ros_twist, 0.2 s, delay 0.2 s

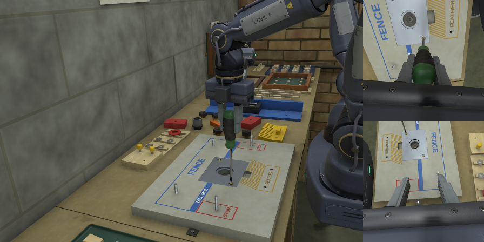R 430 -76 232, 0 67 -74, 100 0 -1, 48. L 357 214 192, -1 -2 -100, -98 20 0, 29. Base. Camera 140 957 503, 40 -85 -35, -91 -41 -6

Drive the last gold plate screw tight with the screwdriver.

right_twist: {linear: {x: -0.002, y: 0.001, z: 0.001}, angular: {x: 0.00, y: 0.00, z: 0.00}}
right_gripper: {position: 0.048}
left_twist: {linear: {x: 0.000, y: -0.003, z: -0.029}, angular: {x: 0.00, y: -0.01, z: -0.50}}
left_gripper: {position: 0.000}
cmd_vel: {linear: {x: 0.000, y: 0.000}, angular: {z: 0.00}}
